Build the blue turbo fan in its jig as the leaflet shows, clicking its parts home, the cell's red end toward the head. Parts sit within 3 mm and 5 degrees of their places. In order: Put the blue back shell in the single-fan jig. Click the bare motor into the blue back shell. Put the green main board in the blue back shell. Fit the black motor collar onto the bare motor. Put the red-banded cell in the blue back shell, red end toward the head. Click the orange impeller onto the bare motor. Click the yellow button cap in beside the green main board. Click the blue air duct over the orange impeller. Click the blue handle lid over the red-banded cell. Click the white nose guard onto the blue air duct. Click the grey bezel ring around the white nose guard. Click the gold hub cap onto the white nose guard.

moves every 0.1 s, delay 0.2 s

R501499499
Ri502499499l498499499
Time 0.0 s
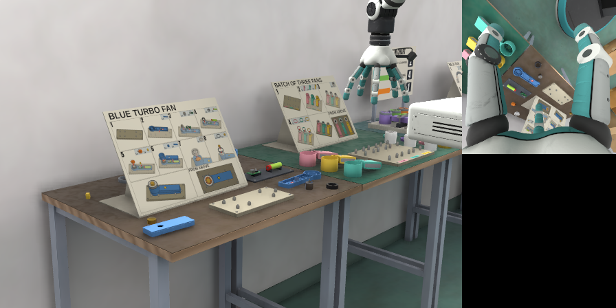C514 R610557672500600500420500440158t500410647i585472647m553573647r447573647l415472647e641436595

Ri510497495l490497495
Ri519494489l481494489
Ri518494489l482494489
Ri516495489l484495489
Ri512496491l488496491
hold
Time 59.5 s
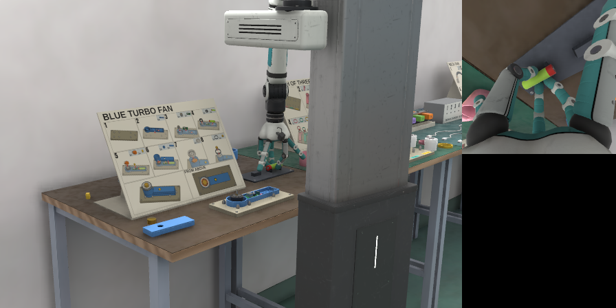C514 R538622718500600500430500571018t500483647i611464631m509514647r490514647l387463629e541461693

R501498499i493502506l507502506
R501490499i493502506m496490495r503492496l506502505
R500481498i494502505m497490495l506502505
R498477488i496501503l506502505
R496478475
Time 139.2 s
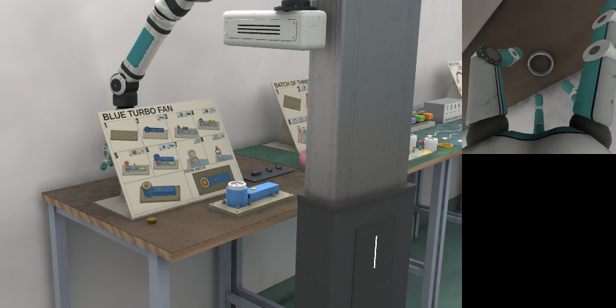C514 R419614689501600500431500573094t500445647i611464631m532544647r468544647l388464630e479478652

hold
R501498500
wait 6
R501504499t500504500i502499498m498497500r502497500l499499499
R501511498t500505500m497496500r503496500
R501515497t500505500
R500516498t500505500m497496500r503496500l499500499
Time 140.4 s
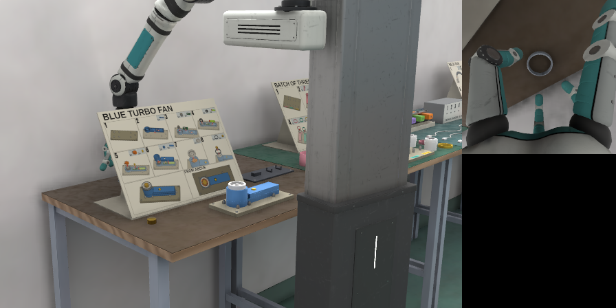C514 R418617689500600500431500573089t500448647i611464631m531543647r469543647l388463630e479480652

R501515498t500505500m497496500r503495500
R502512499t500505500m497496500r503495500
R501508500t500505500m497495500r503495500
R501505500t500506500m497495500r504495500
R501502500t500505500m496495500r504495500
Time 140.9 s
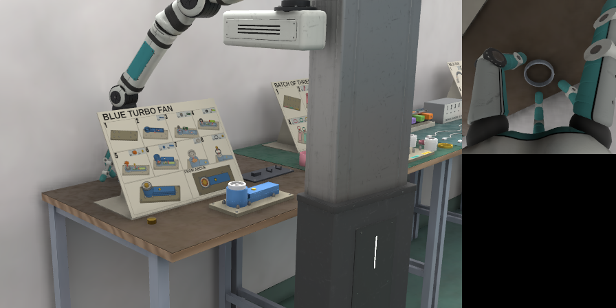C514 R418624688501600500431501573074t500455647i611464631m527537647r473536647l389464631e480489651

R502501499t500505500m496495500r504495500
Rt500505500m496495500r504495500
Rt500505500m496495500r504495500
Rt500505500m496495500r504495500
Rt500501500m496495500r502497500
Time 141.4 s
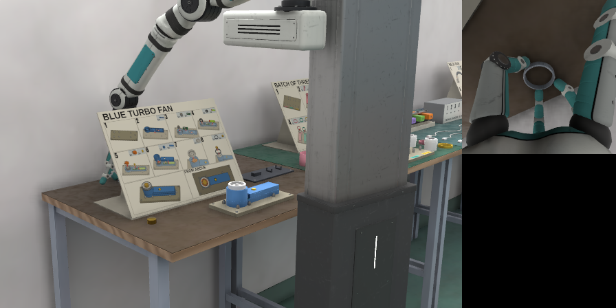C514 R418625688500600500431500573057t500463647i611464631m522530647r479529647l389464631e480491650

Rt500510496i500500499m494492496r506492496l500500499
Rt500521491i498501502m489486492r511485492l502501502
Rt500529486i495502505m486480488r515480488l505502504
Ri494502505m486481489l506502505
R501497500i494502505l506502505
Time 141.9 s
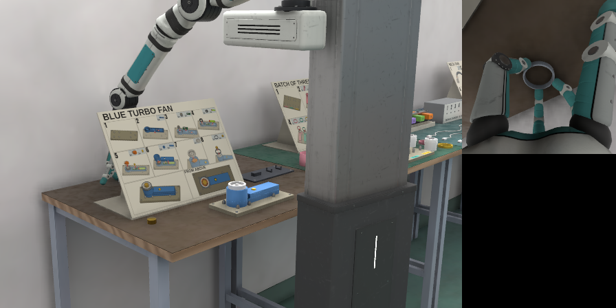C514 R418625688500600500431500573052t500465646i608465634m520527646r480527647l392465634e480491650

R502488500t500526486i495502504l506502505
R502477499i496501503
R503464497
R505455493
R507448489
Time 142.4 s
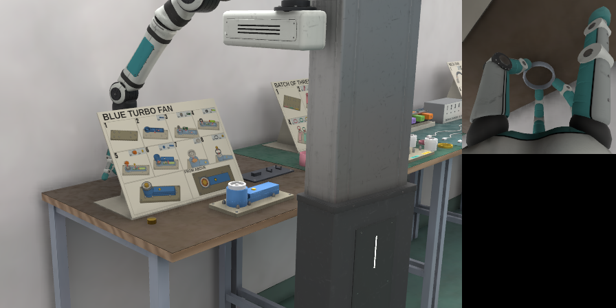C514 R418617687500600500431500573052t500466646i601467639m520528646r481527647l400468640e479479651

R508446487
R509445486
R509446485
R509446485
R509446485
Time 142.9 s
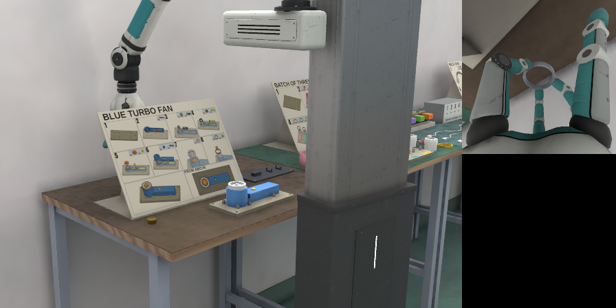C514 R422588681500600500431499573052t500466646i601467640m520528646r481527647l400468640e480447648

R510446485
R512447483
R516450479
R521456474
R528465468
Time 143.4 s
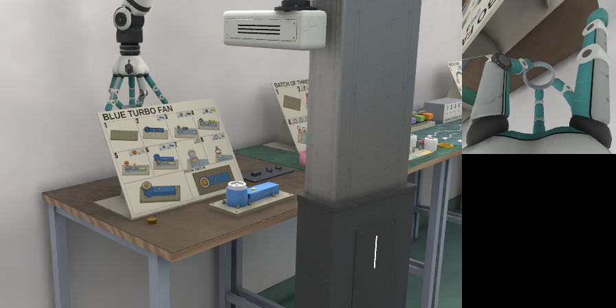C514 R428560671500600500431499573052t500466646i601467640m520528646r481527647l400468640e489421640

R534475464
R539487463
R542498464
R542511468
R542521473
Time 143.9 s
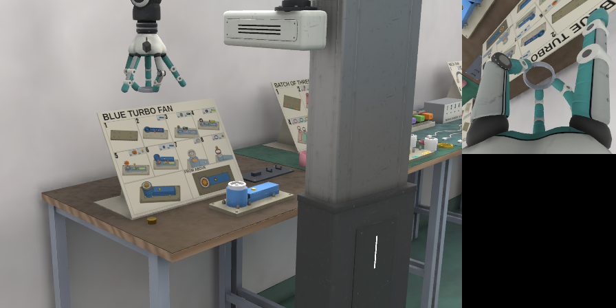C514 R446549653500600500431500573052t500466646i601467640m520528646r481527647l400468640e501404629

R541528477
R541533480
R540535482t500525488i499501501m486480489r513479489
R540535482
R540535482
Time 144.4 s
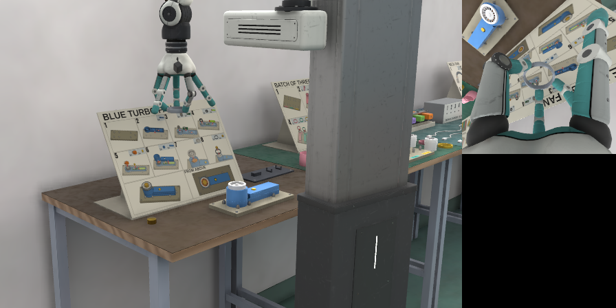C514 R468565640500600500431500573052t500466646i600467640m520528646r481527647l400468640e498406629

R540535482
R540535482
R540535482
R539536482
R538536483
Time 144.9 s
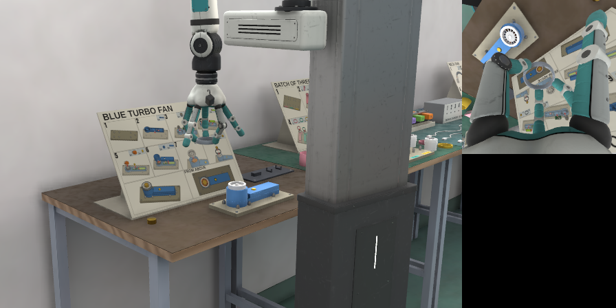C514 R487583632500600500431500573052t500466646i600468640m520528646r480527647l400468640e488417631

R535534484
R530531487
R520525491
R510519496
R504510499
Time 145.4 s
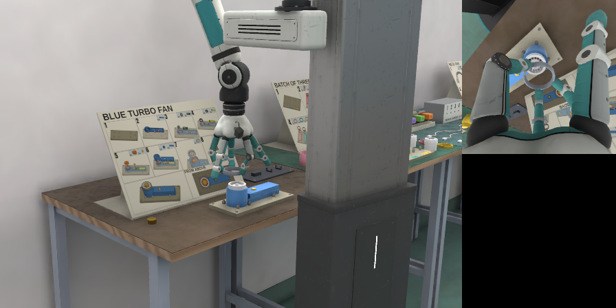C514 R505603623500600500431500573052t500466646i600468640m520528646r480527647l400468640e474444634

hold
hold
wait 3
R501502500
R501506500
R501508500
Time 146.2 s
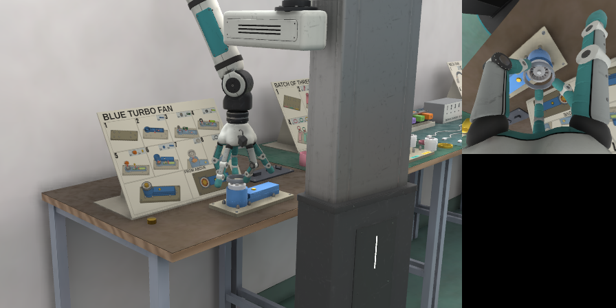C514 R505606623500600500431500573052t500466646i600468640m520528646r480527647l400468640e473448635

R501508500
R502507500
R502506499
R501505499
R501505500
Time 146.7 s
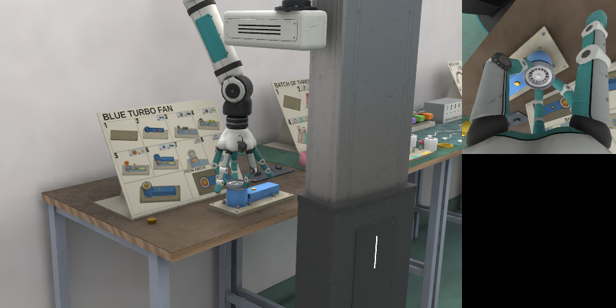C514 R505610623500600500431500573052t500466646i600468640m520528646r480527647l400468640e472452635

R501507500
R501508500r515480489
R501509500
R501509500
R501509500
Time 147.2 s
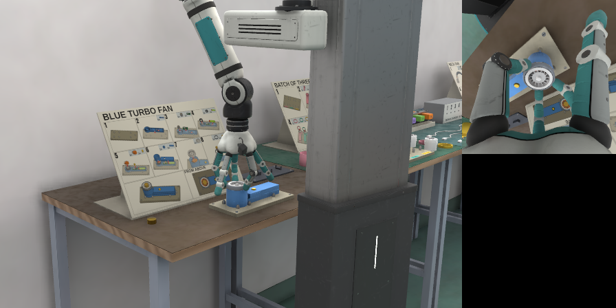C514 R505611623500600500431500573051t500466645i600468640m520527646r480527646l400468640e472453635

hold
R501505500
R501501500
R501498500
R501496500
hold
